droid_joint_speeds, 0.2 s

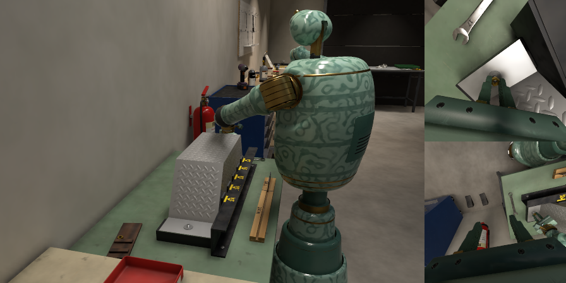R joints 79 84 -57 117 133 -112 41, 402 -393 361, 21 13 -97, -50 87 1, 60. L joints 69 -6 -83 50 93 -97 156, 508 -39 77, 0 0 -100, -94 34 0, 16. Torso joints 379. Base. Camera -551 1186 667, 66 -69 -31, -72 -69 0

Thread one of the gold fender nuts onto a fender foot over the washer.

[0.00, 0.00, 0.00, -0.01, 0.00, 0.00, -0.01, 0.45, -0.01, -0.01, 0.00, -0.02, -0.02, 0.02, -0.01, 1.00, 0.000, 0.000, 0.000, 0.00]
